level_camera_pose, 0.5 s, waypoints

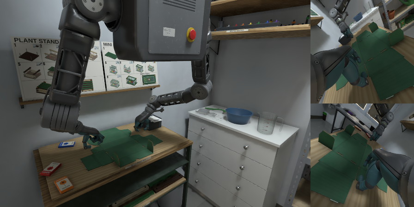R -81 509 1048, -8 99 -7, -78 -11 -62, 22, tips 17 21 107, 17 73 108, 6 44 74, -10 40 66. L -323 510 849, 9 99 5, -78 11 -61, 21, tips 17 -21 107, 17 -72 108, 6 -44 74, -10 -41 66. Base. Camera 1446, 1 29 96, 100 -2 0
R480627512492599493422489438022t500500500i500500500m500500500r500500500 L419628462509599505422511439021t500500500i500500500m500500500r500500500 B500500500

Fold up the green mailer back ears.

R477636516489599493422487439022i500499500r500499500 L415636466511599507422513439022i500499499
